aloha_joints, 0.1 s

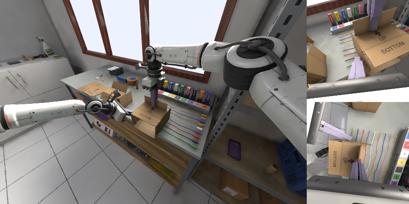R joints 108 2 -120 46 -57 83 -12, 594 -69 123, -1 0 -100, 76 -65 0, 2. L joints 90 36 -109 89 -84 24 -8, 606 37 42, 41 -61 -68, -83 -55 -1, 0. Torso joints 317. Base. Head -7 38. Camera 155 -11 479, 78 -9 -61, -12 -99 0
[1.574, 0.627, -1.904, 1.549, -1.462, 0.419, -0.142, 0.00, 1.886, 0.038, -2.095, 0.811, -0.988, 1.453, -0.218, 0.02, 0.317, 0.000, 0.000, 0.000, -0.120, 0.662]

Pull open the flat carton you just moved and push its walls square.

[1.649, 0.778, -1.995, 1.770, -1.797, 0.341, 0.248, 0.00, 1.871, 0.035, -2.098, 0.807, -0.993, 1.433, -0.214, 0.00, 0.316, 0.000, 0.000, 0.000, -0.120, 0.661]
